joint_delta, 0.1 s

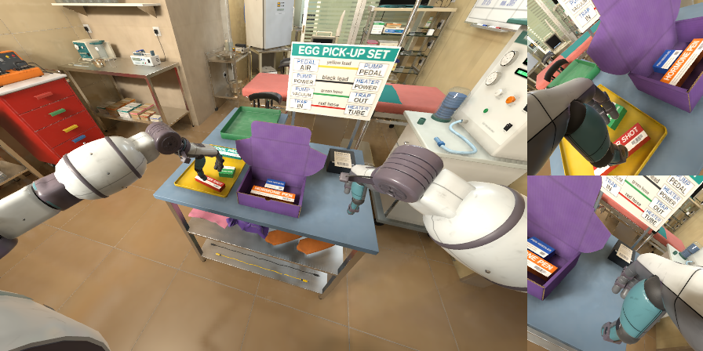R joints 72 48 -54 130 37 -94 63, 618 -142 178, 0 0 -100, 100 0 0, 60, tips 22 18 153, 30 98 155, 6 98 155. L joints 47 65 -28 108 64 -58 5, 682 398 99, 2 0 -100, -92 40 -1, 53, tips 21 -21 153, 30 -95 155, 5 -95 155. Torso joints 487. Base. Head 16 44. Camera 190 23 635, 69 20 -69, 28 -96 0

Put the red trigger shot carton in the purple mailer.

R499500499499499501500501t500500500i500500500m500500500 L498497497470465497565499t500500500i500500501m500500500 T501 B500500500
